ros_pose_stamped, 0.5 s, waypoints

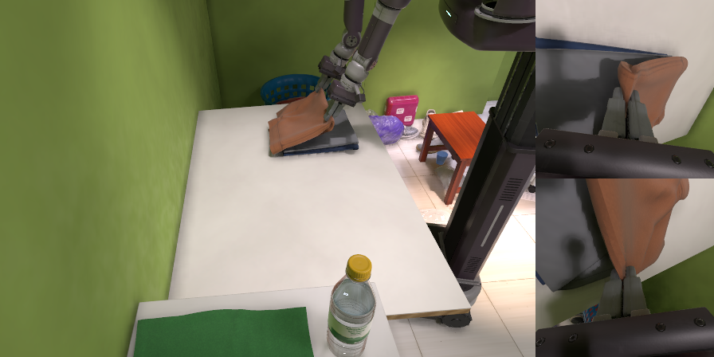R 488 -199 123, 46 2 -89, 86 24 45, 6. L 436 1 120, 43 12 -89, 86 24 45, 8. Base. Camera 388 1100 776, 19 -74 -65, -98 -20 -5
right_pose: {position: {x: 0.4882, y: -0.1986, z: 0.1228}, orientation: {x: 0.596, y: 0.768, z: 0.153, w: 0.179}}
right_gripper: {position: 0.0065}
left_pose: {position: {x: 0.4359, y: 0.0008, z: 0.1199}, orientation: {x: 0.588, y: 0.776, z: 0.184, w: 0.139}}
left_gripper: {position: 0.0076}
base: {forward: 0.0000, left: 0.0000, turn_left: 0.000}

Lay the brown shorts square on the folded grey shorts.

right_pose: {position: {x: 0.4640, y: -0.2051, z: 0.0995}, orientation: {x: 0.593, y: 0.771, z: 0.150, w: 0.177}}
right_gripper: {position: 0.0051}
left_pose: {position: {x: 0.4107, y: -0.0064, z: 0.0974}, orientation: {x: 0.588, y: 0.776, z: 0.183, w: 0.136}}
left_gripper: {position: 0.0005}
base: {forward: -0.0005, left: -0.0007, turn_left: -0.001}
